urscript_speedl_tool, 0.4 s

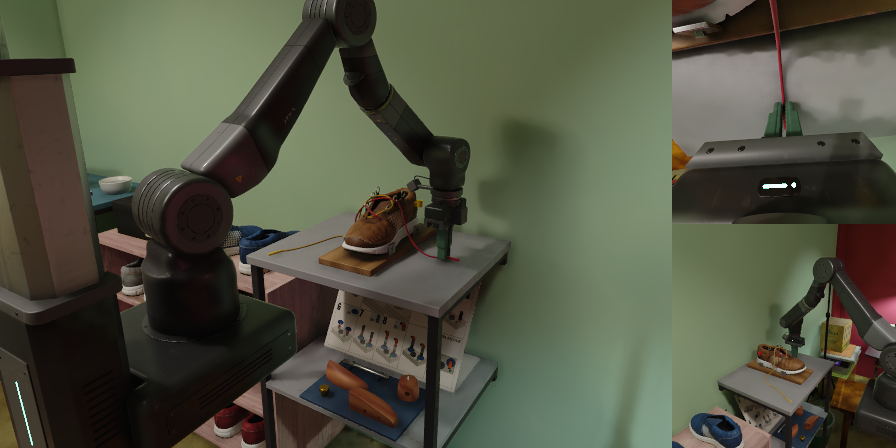R 232 434 1079, 0 100 -1, 63 1 78, 5. Base. Camera 1253, -1 32 95, 100 3 0

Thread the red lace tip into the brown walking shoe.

speedl(in_tool([-0.029, 0.049, -0.193, -0.02, -0.14, -0.10]), a=5)
rq_move(254)
set_base([0.000, 0.000, 0.000])
